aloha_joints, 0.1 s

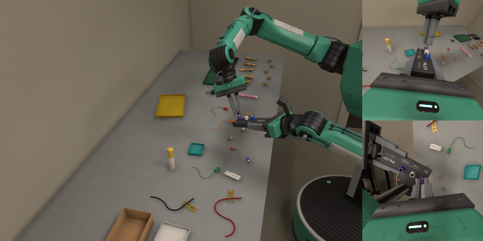R joints 124 46 -122 86 135 -76 164, 630 -256 220, -6 39 -92, 70 -64 -32, 10. L joints 78 18 -72 91 97 -38 160, 627 -166 211, 13 -92 -37, -99 -14 0, 43. Torso joints 537. Camera 1309 458 832, -43 -71 -55, -83 55 -7
[1.363, 0.315, -1.253, 1.582, 1.697, -0.659, 2.795, 0.39, 2.171, 0.795, -2.131, 1.505, 2.363, -1.334, 2.871, 0.09, 0.537]

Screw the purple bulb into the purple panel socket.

[1.363, 0.318, -1.253, 1.585, 1.697, -0.659, 2.795, 0.30, 2.170, 0.795, -2.130, 1.503, 2.360, -1.337, 2.860, 0.06, 0.537]
